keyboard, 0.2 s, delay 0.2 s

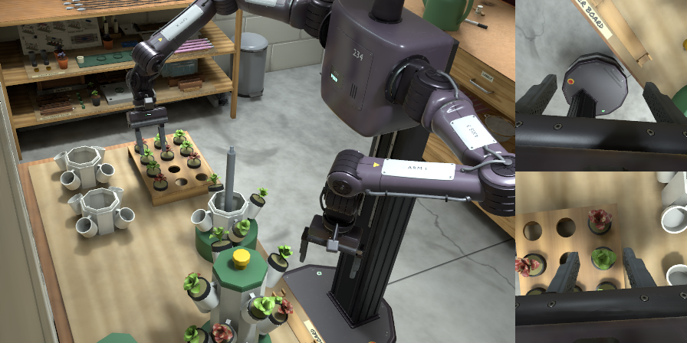R -236 995 1340, 20 88 -43, -91 0 -42, 55. L 239 949 875, 0 100 0, -94 0 34, 110. Base. Camera 1138, 5 62 78, 100 -8 0

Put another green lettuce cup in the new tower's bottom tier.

R> d1 f17
